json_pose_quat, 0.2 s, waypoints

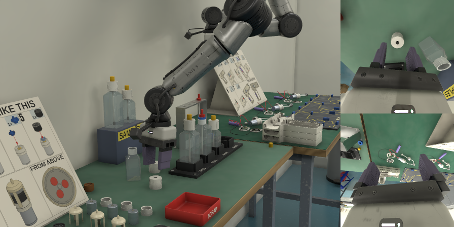R 196 -193 281, 0 0 -100, 0 -100 0, 94. L 297 545 73, 5 7 -100, 82 -58 0, 48. Base. Camera 65 1759 479, 15 -96 -21, -99 -15 -2
{"right": {"position": [0.196, -0.193, 0.281], "rotation": [0.000, 1.000, 0.000, 0.000], "gripper": 0.094}, "left": {"position": [0.297, 0.545, 0.073], "rotation": [0.019, -0.887, -0.459, -0.040], "gripper": 0.048}, "base": [0.000, 0.000, 0.000]}

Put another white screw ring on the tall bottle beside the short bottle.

{"right": {"position": [0.196, -0.193, 0.282]}, "left": {"position": [0.299, 0.547, 0.053]}}
